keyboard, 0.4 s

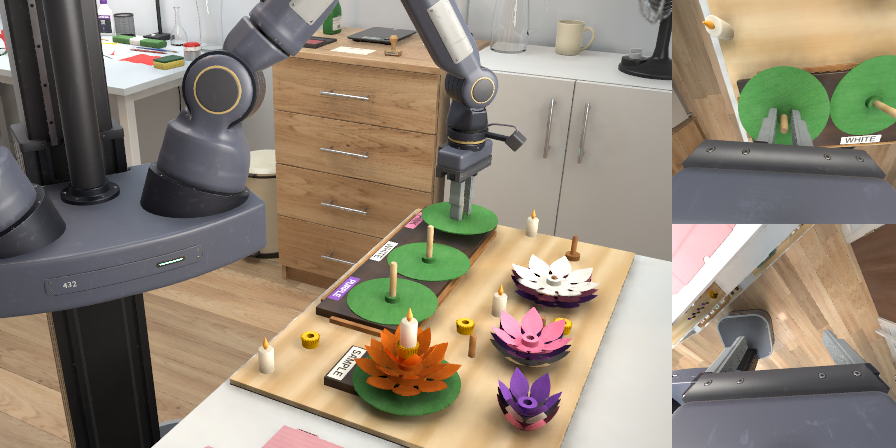R -521 302 523, 0 100 0, -87 0 -49, 110. L 219 525 1199, -1 100 0, -62 0 -78, 20. Base. Camera 585, 0 42 91, 100 0 0

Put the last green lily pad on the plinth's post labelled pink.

L> d1 f18 z11
